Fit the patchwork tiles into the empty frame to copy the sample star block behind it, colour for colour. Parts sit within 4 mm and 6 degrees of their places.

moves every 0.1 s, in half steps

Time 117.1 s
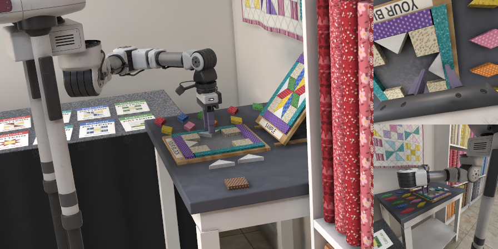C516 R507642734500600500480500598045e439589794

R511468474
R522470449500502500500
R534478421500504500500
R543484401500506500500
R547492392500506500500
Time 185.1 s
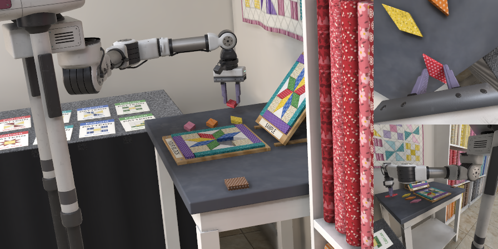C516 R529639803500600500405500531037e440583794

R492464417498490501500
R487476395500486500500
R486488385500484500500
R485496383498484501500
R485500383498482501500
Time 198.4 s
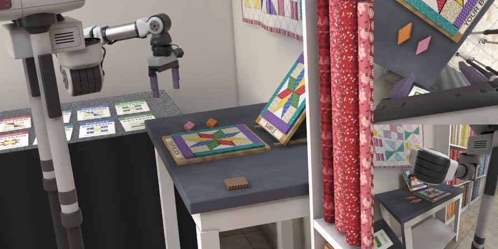C516 R473615766501600500445501417110e388572792

R495492506
hold
hold
hold
hold
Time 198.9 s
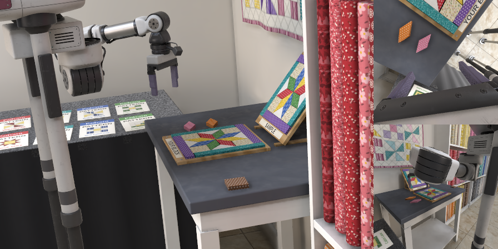C516 R472614766500600500445501417110e387572792

hold
hold
hold
hold
hold
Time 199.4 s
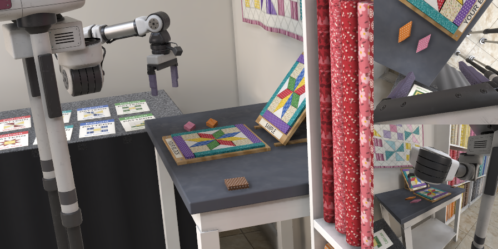C516 R472614766500600501445501417110e387571792

done
